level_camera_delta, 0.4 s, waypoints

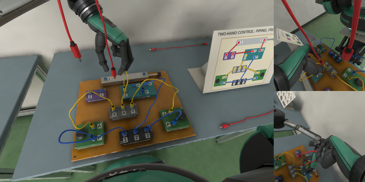R -94 11 236, -7 99 8, -70 -10 71, 0, tips 17 39 107, 19 52 108, 6 45 63, -10 43 56, -22 42 51. L -64 245 258, -7 94 -33, -99 -1 17, 29, tips 15 -24 124, 24 -68 126, 6 -69 125, -10 -40 66, -21 -39 59. Base. Head -11 49. Camera 1315, 2 81 58, 100 -2 0

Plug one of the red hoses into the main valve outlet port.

R500500500500500500501t501508496i501493496m500500500r499499500l500500501 L499501499500500500485t500494500i500510500m500509500r500499499l500500500 B500500500
